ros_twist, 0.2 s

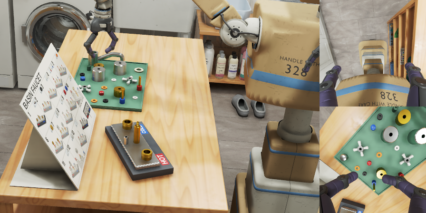R -33 -741 1020, 0 0 -100, -72 69 0, 45, tips 0 -37 137, 0 25 131. L 284 -8 1186, 0 0 -100, 0 -100 0, 126, tips 0 75 146, 0 -74 147. Base. Camera 1736 -447 1810, -87 -3 -48, -8 99 8

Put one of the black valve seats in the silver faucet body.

right_twist: {linear: {x: 0.048, y: 0.023, z: -0.038}, angular: {x: 0.01, y: 0.02, z: -0.69}}
right_gripper: {position: 0.033}
right_thumb: {thumb_x: 0.000, thumb_y: 0.025, thumb_z: -0.009}
right_index: {index_x: 0.000, index_y: 0.000, index_z: 0.000}
left_twist: {linear: {x: 0.000, y: 0.000, z: 0.000}, angular: {x: 0.00, y: 0.00, z: 0.00}}
left_gripper: {position: 0.126}
left_thumb: {thumb_x: 0.000, thumb_y: 0.000, thumb_z: 0.000}
left_index: {index_x: 0.000, index_y: 0.000, index_z: 0.000}
cmd_vel: {linear: {x: 0.000, y: 0.000}, angular: {z: 0.00}}
